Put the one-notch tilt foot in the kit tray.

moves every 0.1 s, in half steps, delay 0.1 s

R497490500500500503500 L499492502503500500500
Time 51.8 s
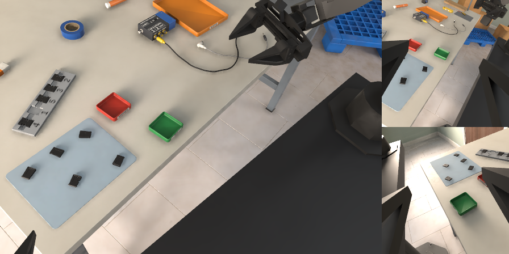C554 R534603367417527452448493585066 L457587276530514594595488472066

R488492495502500501500
R473494485503500497500
R450500469504500493500
R427504455505502488500
R410512442506504484500
R398516435507508482500
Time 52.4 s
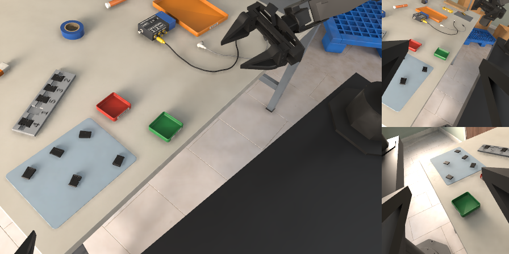C554 R527605362418533453448495585066 L457587276530514594595489471066

R390520431509514481500
R385522431507518482500
R383524430507522482500
R383526430506524484500
R387528428506528487500
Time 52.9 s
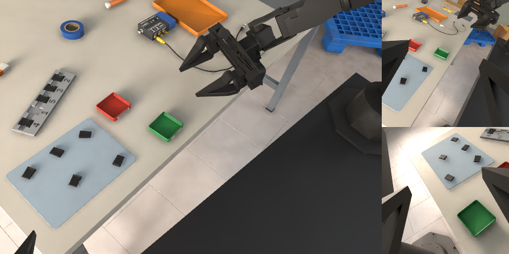C554 R506613348421548463457498590066 L457587276530514594595489471066

R389530427506532490500
R390532428505534491500
R389536430504538493500
R392540432501540496500
R391544437501544498500
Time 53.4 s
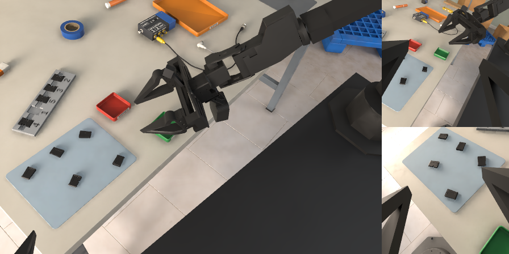C554 R484623334420558484478497598066 L457587276530514594595489471066

R395546438500544503500
R402548441499544504500
R414546449496544507500
R428542458495540509500
R444530470495532509500
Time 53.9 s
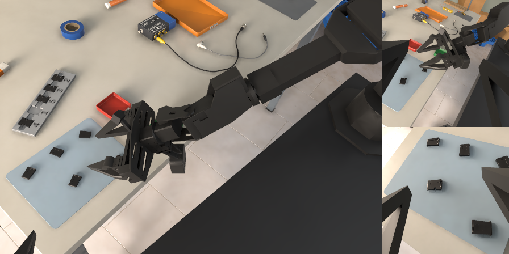C554 R466637323419558509510498600066 L457587276530514594595489471066

R456518478496524507500
R469502487496516507500
R478490492
hold
hold
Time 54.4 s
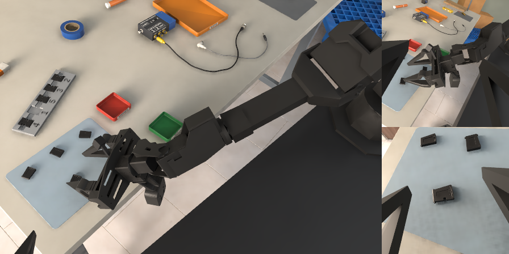C554 R460644320420557519523499597066 L457587276530514594595489471066

R491476495498500506491
R488488492500500506500
R482500490502502507489
R481508489
R481508486502502507495
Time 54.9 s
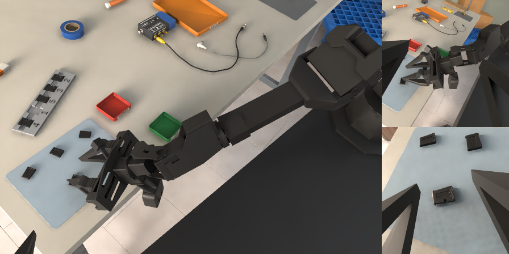C554 R459646320420556521524499597048 L457587276530514594595489471066

R485502487502500507500
R486498488502500504496
R489494491
R491490492
R494486492
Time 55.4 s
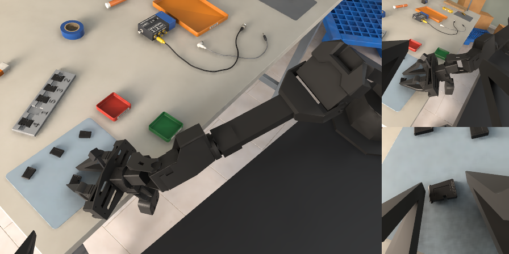C554 R457651319420556522525497597039 L457587276530514594595489471066

hold
hold
R495486493499500504496
hold
R495486493499500504496
hold
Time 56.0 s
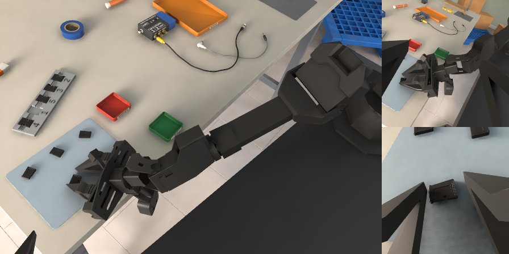C554 R457651319420555523525497597032 L457587276530514594595488471066

R495486493497498503496
hold
R495486490497498503496
hold
R497486492499500502496
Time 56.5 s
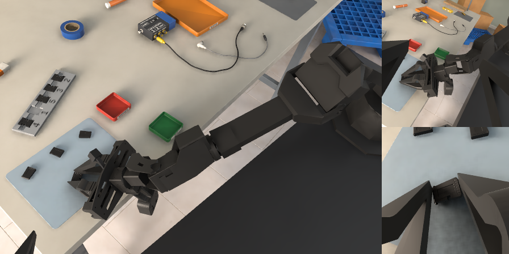C554 R457651319420555522525497597025 L457587276530514594595488471066

hold
R497486492497500503496
R497486492497498503505
hold
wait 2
R492456493498498509500
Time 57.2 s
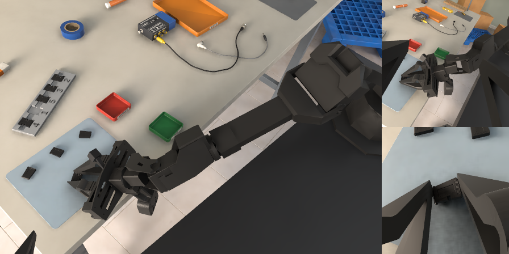C554 R457651319420556522525497597024 L457587276530514594595488471066

R488424495495496514500
R490384499493494523500
R493344508491494529500
R509318526492494527500
R533324547494494522500
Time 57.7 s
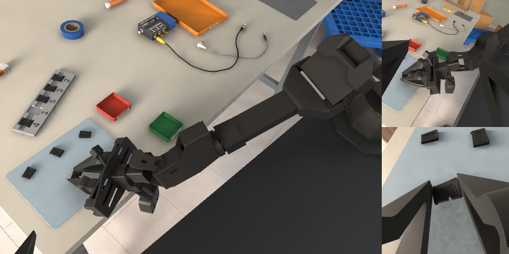C554 R457643319416550519523502597024 L457587276530514594595488471066

R560354568499494513500
R581386584500496506500
R597420587502496501500
R607446588500496497500
R611470583500496494500
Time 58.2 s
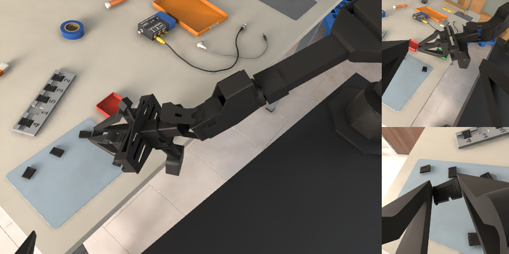C554 R474625335415549516520503598024 L457587276530514594595488471066

R608492580501496490500
R602514578501498487500
R593534573500498484500
R574546562499498483500
R556550546498498485500
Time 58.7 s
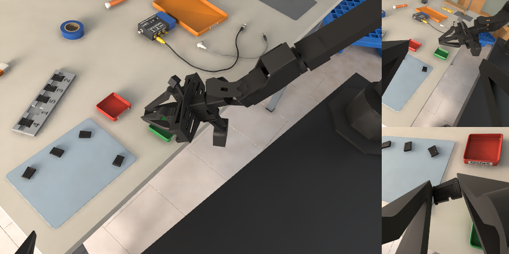C554 R494633349421559516520500598024 L457587276530514594595488471066

R535540530499498489500
R520528517498498493500
R509516508
hold
hold
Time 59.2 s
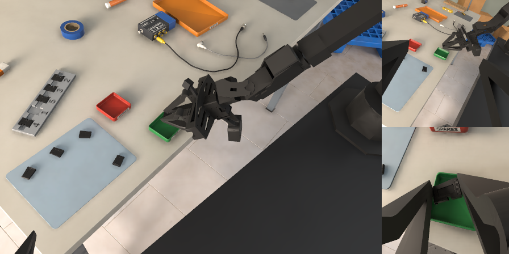C554 R500642354426565514519500598024 L457587276530514594595488471066

hold
R494508500500500497500
R489520501501502496500
R484524500501502496500
R480516499
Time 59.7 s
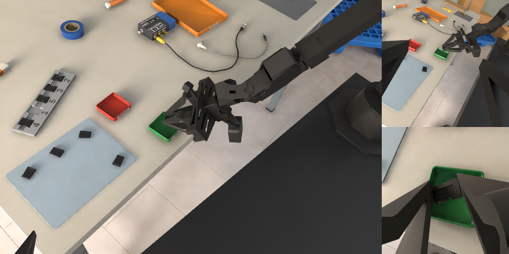C554 R500646354428568515519498598024 L457587276530514594595488471066

R483510498500502500500
R484506497500500500500
R486504498
R489504498500500500500
hold
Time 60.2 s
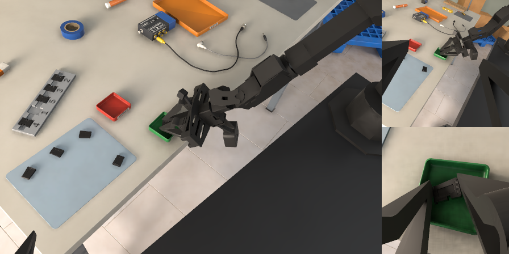C554 R499650354430570516519497598024 L457587276530514594595488471066

R489494498
hold
hold
R490490499499500504510
R491490498499500504507
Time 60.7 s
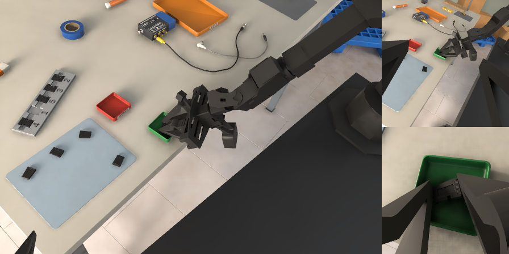C554 R499651354430570516519497598030 L457587276530514594595488471066

hold
hold
R492486501
R487464499499500507500
R480436499498500514500
R474404496494500522500
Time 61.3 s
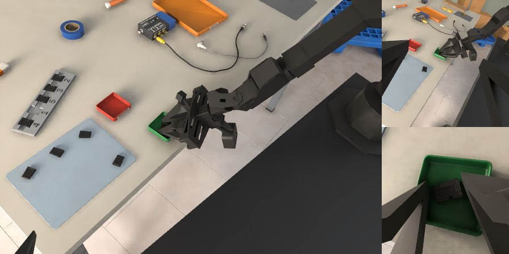C554 R499651354430570516519497598031 L457587276530514594595488471066

R471374493493500529508
R491362492493498529500
R518362489495496524517
R546374484496494520500
R564392479496492517510
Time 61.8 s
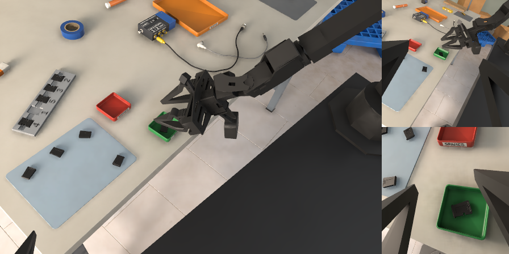C554 R498632354421560513519503598056 L457587276530514594595488471066

R566416476497492513500
R558436482498492511500
R537454488
hold
R507474498
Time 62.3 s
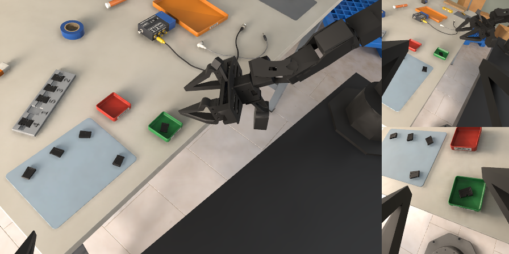C554 R510621350418556509514505599066 L457587276530514594595488471066

hold
hold
hold
hold
hold
